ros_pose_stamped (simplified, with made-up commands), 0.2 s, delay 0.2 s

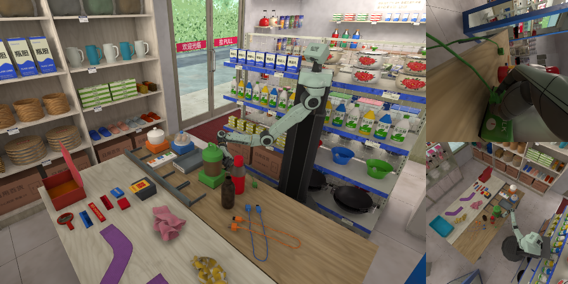R 450 -501 38, 66 -18 -73, 36 93 9, 10, tips 19 37 148, 21 77 150, 8 54 75, -14 52 68. Base. Camera 1729 -17 1043, -80 -35 -49, -39 92 -1
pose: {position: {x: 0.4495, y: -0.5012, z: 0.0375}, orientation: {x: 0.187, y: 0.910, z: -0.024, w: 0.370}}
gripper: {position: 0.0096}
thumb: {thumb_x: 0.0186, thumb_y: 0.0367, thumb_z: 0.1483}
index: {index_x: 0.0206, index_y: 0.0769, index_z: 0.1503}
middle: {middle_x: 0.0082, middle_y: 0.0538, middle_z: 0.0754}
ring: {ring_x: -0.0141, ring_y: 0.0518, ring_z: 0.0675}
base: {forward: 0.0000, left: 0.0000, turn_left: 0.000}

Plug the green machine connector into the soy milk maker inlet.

pose: {position: {x: 0.4495, y: -0.5014, z: 0.0373}, orientation: {x: 0.187, y: 0.910, z: -0.024, w: 0.370}}
gripper: {position: 0.0117}
thumb: {thumb_x: 0.0184, thumb_y: 0.0356, thumb_z: 0.1483}
index: {index_x: 0.0207, index_y: 0.0790, index_z: 0.1507}
middle: {middle_x: 0.0081, middle_y: 0.0535, middle_z: 0.0758}
ring: {ring_x: -0.0141, ring_y: 0.0518, ring_z: 0.0676}
base: {forward: 0.0001, left: 0.0000, turn_left: 0.000}
